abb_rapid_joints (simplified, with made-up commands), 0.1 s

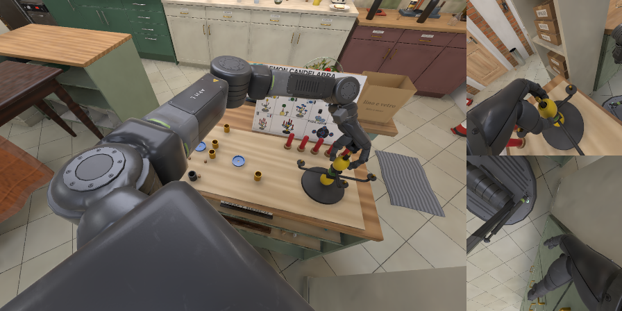R joints -32 12 0 116 1 -107 0, 39 -296 735, -86 -17 -48, 50 -9 -86, 96, tips 15 -12 123, 24 105 124, 6 106 125, -10 40 66, -21 39 60. L joints 86 23 -95 66 123 -59 -38, 516 18 1002, -23 -7 -97, -26 97 0, 38, tips 14 -20 125, 24 -73 126, 6 -73 125, -10 -43 56, -22 -42 51. Torso joints 374. Base. Head 44 53. Camera 44 51 1458, 43 42 -80, 69 -72 0
T_ROB_R: MoveAbsJ [-32.1,11.7,0.3,116.5,0.5,-107.4,0.2], v10, fine, tool0;
T_ROB_R: g_MoveTo 96.0;
T_ROB_R: Set_thumb [15.0,-12.3,123.0];
T_ROB_R: Set_index [23.7,105.4,124.3];
T_ROB_R: Set_middle [6.1,106.3,125.3];
T_ROB_R: Set_ring [-10.0,39.8,66.1];
T_ROB_R: Set_little [-21.1,39.2,59.9];
T_ROB_L: MoveAbsJ [85.6,22.5,-95.2,66.3,123.0,-58.5,-38.5], v10, fine, tool0;
T_ROB_L: g_MoveTo 37.6;
T_ROB_L: Set_thumb [14.5,-20.1,124.6];
T_ROB_L: Set_index [23.8,-72.8,125.6];
T_ROB_L: Set_middle [6.4,-72.6,125.5];
T_ROB_L: Set_ring [-9.9,-42.9,56.0];
T_ROB_L: Set_little [-22.0,-42.0,51.0];
Set_torso [374.4];
Set_base [0.0,0.0,0.0];
Set_head [43.9,53.2];

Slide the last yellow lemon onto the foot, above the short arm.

T_ROB_R: MoveAbsJ [-32.1,11.8,0.3,116.4,0.5,-107.3,0.2], v10, fine, tool0;
T_ROB_R: Set_thumb [14.9,-12.0,123.1];
T_ROB_R: Set_index [23.1,105.6,124.3];
T_ROB_R: Set_middle [5.9,106.3,125.3];
T_ROB_R: Set_ring [-10.0,39.8,65.9];
T_ROB_R: Set_little [-21.6,39.3,60.5];
T_ROB_L: MoveAbsJ [86.9,22.8,-94.5,66.6,123.2,-59.9,-37.5], v60, fine, tool0;
T_ROB_L: g_MoveTo 41.4;
T_ROB_L: Set_thumb [14.5,-18.1,124.6];
T_ROB_L: Set_index [23.8,-75.8,125.6];
T_ROB_L: Set_middle [6.4,-74.8,125.5];
T_ROB_L: Set_ring [-10.3,-42.4,56.0];
T_ROB_L: Set_little [-21.5,-41.7,50.9];
